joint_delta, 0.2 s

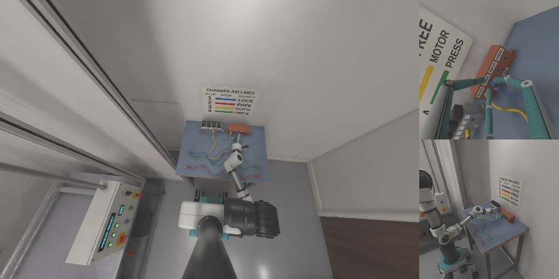R joints -3 13 -26 104 -38 -45 -125, 627 -185 87, 91 -11 -40, -40 6 -92, 23, tips 0 -18 200, 16 9 199, -15 9 199. Torso joints 505. Base. Camera 36 -2 1150, 45 5 -89, 9 -100 0

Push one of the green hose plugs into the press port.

R502435505539462355488501i500501500m500501500 B500500500
